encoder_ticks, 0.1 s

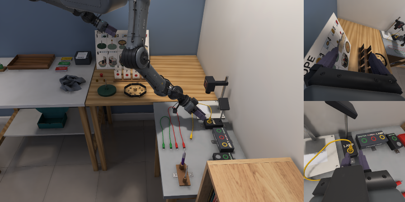R joints -35 9 10 75 42 -19 36, 96 -594 77, 16 -79 -59, -89 -37 26, 27. L joints 0 65 -38 107 -23 12 -138, 398 218 294, 39 -76 -52, -85 -51 10, 94. Torso joints 688. Base. Camera -847 -777 897, 69 37 -62, 49 -87 2
1645,2148,2164,2898,2525,1831,2462,27,2043,2789,1612,3270,1792,2183,480,94,688,0,0,2048

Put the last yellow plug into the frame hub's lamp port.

1646,2163,2122,2928,2602,1710,2273,30,2043,2788,1612,3270,1792,2183,480,94,688,0,0,2048
